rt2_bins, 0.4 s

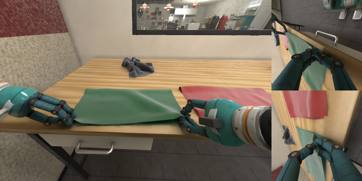R 390 -157 829, 71 16 -69, -70 0 -72, 0, tips 0 -7 146, 12 3 147, -12 4 148. L 377 211 827, 7 -72 -69, -12 68 -73, 0, tips 0 3 146, 12 -2 147, -12 -5 147. Base. Head 0 35. Camera 196 0 1060, 82 0 -57, 0 -100 0

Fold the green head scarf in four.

0 128 128 132 128 128 130 219 128 109 132 128 147 131 128 148 131 128 128 131 127 128 128 219 128 143 129 128 113 129 128 114 129 128 128 128 128 128
